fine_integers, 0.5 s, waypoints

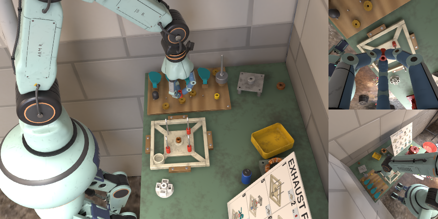R 380 12 155, 1 0 -100, 30 -96 0, 8, tips 0 -12 146, 10 6 146, -11 6 146. Base. Camera 215 -779 1035, 8 64 -77, 96 -25 -10
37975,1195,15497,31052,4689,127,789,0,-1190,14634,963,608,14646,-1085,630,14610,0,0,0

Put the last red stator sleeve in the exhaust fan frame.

31657,-2689,13272,31362,426,48,0,0,78,13983,-477,-439,13655,480,-220,13669,-1,1,0
